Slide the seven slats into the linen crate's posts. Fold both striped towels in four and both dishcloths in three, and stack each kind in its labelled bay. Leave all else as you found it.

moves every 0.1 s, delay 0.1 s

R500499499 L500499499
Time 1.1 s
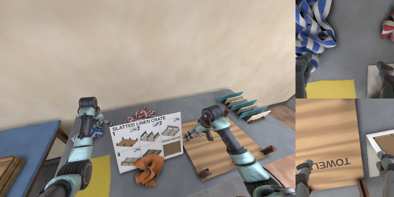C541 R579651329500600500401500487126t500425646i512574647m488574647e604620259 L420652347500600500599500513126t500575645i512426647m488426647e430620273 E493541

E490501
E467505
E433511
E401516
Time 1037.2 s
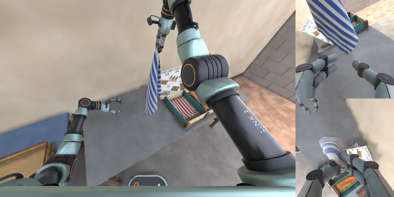C548 R516555391486595526500473596000t500494645i512501646m488503646e541542311 L453649362581547535518537409029t500524645i512477646m488477647e413623263 E500548

R499499497499500500500 L512521503490491488500
L512519504489491488500
R500499497499500500500 L512515504490491489500
R500499497 L512511503491492490500
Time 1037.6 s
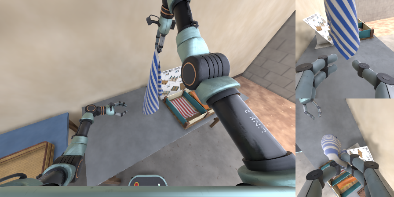C548 R515555391486596525500475597000t500494645i512501646m488503646e540541311 L457658364584538539535518408029t500524645i512477646m488477647e418625263 E500548

L510507503493493492500
L508503502495495494500
R501499498499500500500 L506502501496496495500
hold
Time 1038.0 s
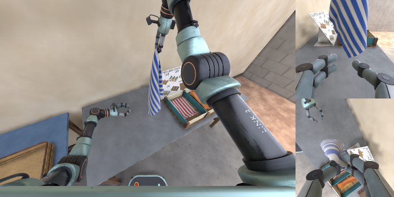C548 R515554390486596524500475597000t500495645i512501646m488503646e540541311 L462662366584532544545502411029t500524645i512477646m488477647e422626263 E500548

R501499498
hold
hold
hold
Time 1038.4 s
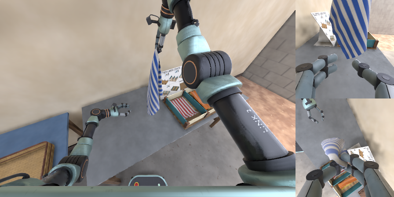C548 R515554390486596523500476597000t500495645i512501646m488503646e540540311 L462662366584531545547499412029t500524645i512477646m488477647e423626263 E500548

hold
hold
hold
hold
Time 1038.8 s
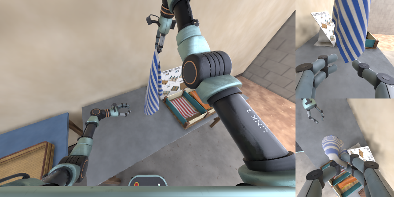C548 R515554390486596523500476597000t500495645i512501646m488503646e540540311 L462662366584531545547500412029t500524645i512477646m488477647e422626263 E500548

hold
hold
hold
hold
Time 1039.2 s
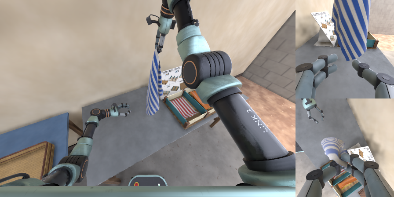C548 R515554390486596523500476597000t500495645i512501646m488503646e540540311 L462662366584531545547500412029t500524645i512477646m488477647e422626263 E500548

hold
hold
hold
hold
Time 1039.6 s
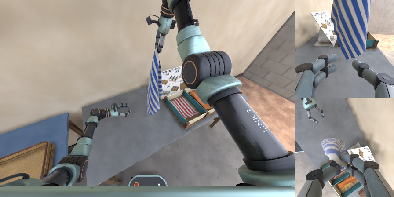C548 R515554390486596523500476597000t500495645i512501646m488503646e540540311 L462662366584531545547500412029t500524645i512477646m488477647e422626263 E500548

hold
hold
hold
hold
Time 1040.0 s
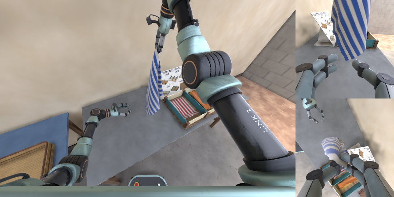C548 R515554390486596523500476597000t500495645i512501646m488503646e540540311 L462662366584531545547500412029t500524645i512477646m488477647e422626263 E500548

hold
hold
hold
hold
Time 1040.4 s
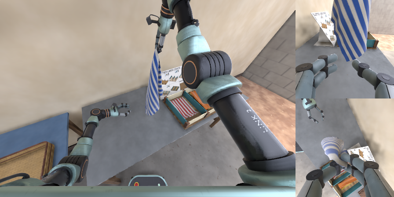C548 R515554390486596523500476597000t500495645i512501646m488503646e540540311 L462662366584531545547500412029t500524645i512477646m488477647e422626263 E500548

hold
hold
hold
hold
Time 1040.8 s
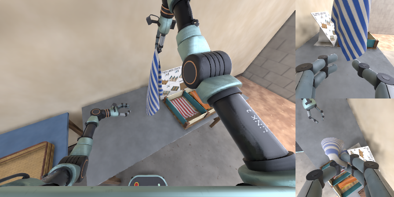C548 R515554390486596523500476597000t500495645i512501646m488503646e540540311 L462662366584531545547500412029t500524645i512477646m488477647e422626263 E500548

hold
hold
hold
hold
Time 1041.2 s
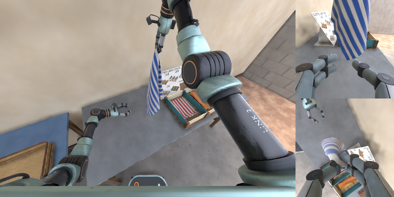C548 R515554390486596523500476597000t500495645i512501646m488503646e540540311 L462662366584531545547500412029t500524645i512477646m488477647e422626263 E500548

hold
hold
hold
hold
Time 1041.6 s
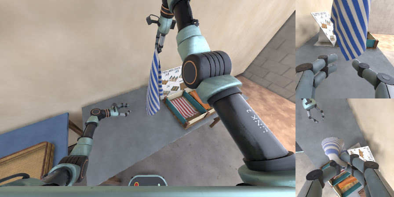C548 R515554390486596523500476597000t500495645i512501646m488503646e540540311 L462662366584531545547500412029t500524645i512477646m488477647e422626263 E500548

hold
hold
hold
R500499498500503501500
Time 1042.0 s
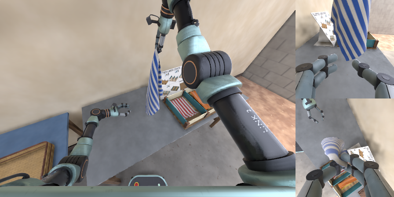C548 R515554390486596523500476597000t500495645i512501646m488503646e540540311 L462662366584531545547500412029t500524645i512477646m488477647e422626263 E500548

R500499498499507502500
R501500498498512503500
R501499498498517504500
R501499498497521505500
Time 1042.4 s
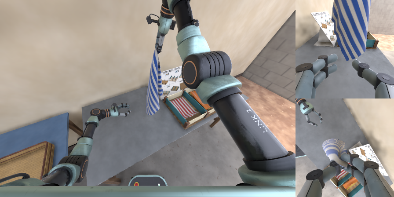C548 R515554390486596524513478597000t500495645i512501646m488502646e540540311 L462662366584531545547500412029t500524645i512477646m488477647e422626263 E500548

R500499498497524506500
R500499498497526507500
R500500498496527507500
R501500498496527507500
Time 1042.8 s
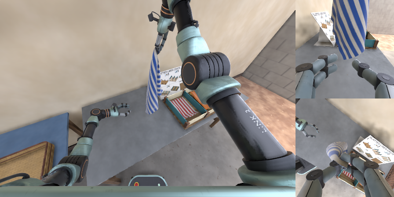C548 R515554390486596524548485587000t500495645i512501646m488502646e540541311 L462662366584531545547500412029t500524645i512477646m488477647e422626263 E500548

R501499499496527506500
R501499499496526506500
R500499498496526507500
R500499498497526507500
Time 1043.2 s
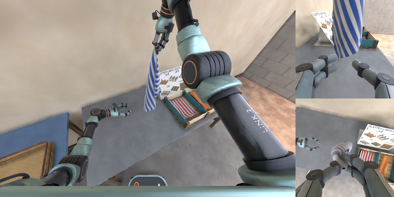C548 R515554390486596523578496562000t500495645i512501646m488502646e540540311 L462662366584531545547500412029t500524645i512477646m488477647e422626263 E500548

R501499498497527506500
R501500498496527506500
R500500498496526507500
R500499499496526507500
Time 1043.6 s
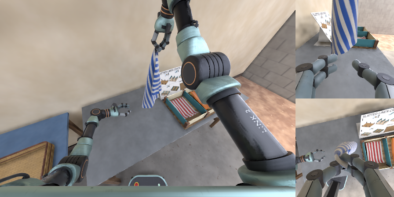C548 R515555390486596524596507528000t500495645i512501646m488502646e540541311 L462662366584531545547500412029t500524645i512477646m488477647e422626263 E500548

R501499499496526507500
R501499498496527506500
R501499498497527506500
R500499498497526507500
